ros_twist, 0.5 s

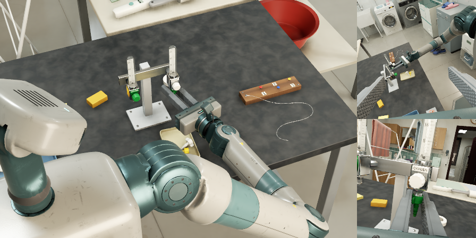R 603 -487 140, 98 18 0, 18 -98 0, 18. L 466 60 584, -21 -83 -52, -95 31 -11, 128. Camera -565 27 1329, 63 -29 -72, -43 -90 -1

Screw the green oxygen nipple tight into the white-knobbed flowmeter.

right_twist: {linear: {x: -0.014, y: 0.020, z: 0.002}, angular: {x: 0.01, y: 0.00, z: 1.18}}
right_gripper: {position: 0.000}
left_twist: {linear: {x: 0.001, y: 0.001, z: 0.000}, angular: {x: 0.00, y: 0.00, z: 0.00}}
left_gripper: {position: 0.128}
